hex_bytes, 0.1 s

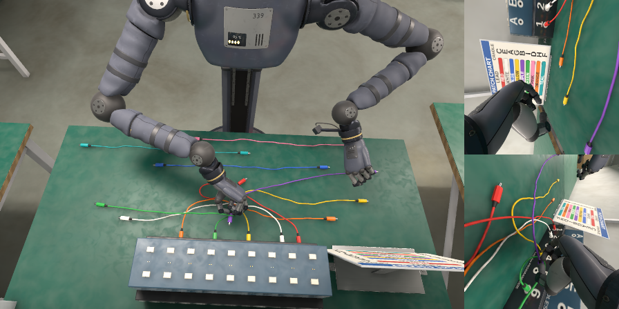R 10 886 275, -11 73 -68, 99 10 -6, 0, tips 17 37 106, 19 59 109, 6 45 62, -10 43 56, -22 42 51. L 433 852 397, 66 72 -21, 30 0 95, 9, tips 18 -30 106, 17 -65 108, 7 -43 74, -10 -41 66, -21 -39 60. Base. Camera 1760, 2 87 49, 100 -2 0

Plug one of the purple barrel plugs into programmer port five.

7F781381B7F37FC7F2FFF800800800800800800800800800800800800800800800800800800800800800E70800800800800800800800800800800800800800800800800800800
